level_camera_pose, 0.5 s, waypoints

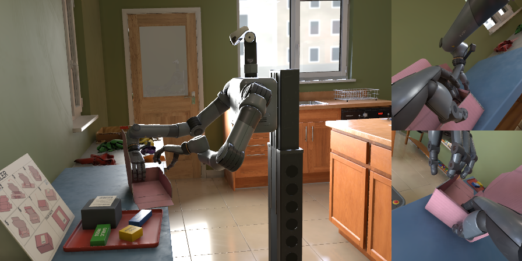R -295 526 1831, 3 99 -11, 30 -12 -95, 5, tips 17 47 122, 25 68 124, 6 68 123, -14 68 121. L -178 454 1817, -55 83 12, 81 56 -19, 41, tips 17 -12 123, 26 -79 125, 6 -61 121, -16 -81 121. Base. Camera 1351, -1 16 99, 100 4 0
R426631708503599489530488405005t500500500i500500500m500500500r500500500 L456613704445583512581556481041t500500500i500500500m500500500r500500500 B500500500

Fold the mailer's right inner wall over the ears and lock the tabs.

R432632716502599489522489403000t502508497i501493499m500497499r500497499 L455604684465593508588536468052i500499500m500480503
